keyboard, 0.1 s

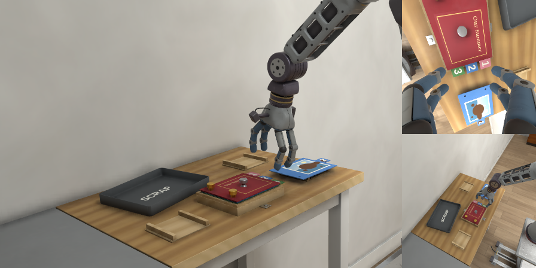R 166 388 1293, -17 97 19, -50 -25 83, 85, tips 18 -51 147, 18 50 147, -18 50 147, -18 -50 147. Base. Camera 492, -1 24 97, 100 6 0

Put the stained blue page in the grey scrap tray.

> d14 f2 w17 k1 q1 l1 z20 thumb 0 -4 0 index 0 3 0 middle 0 4 0 ring 0 -4 0
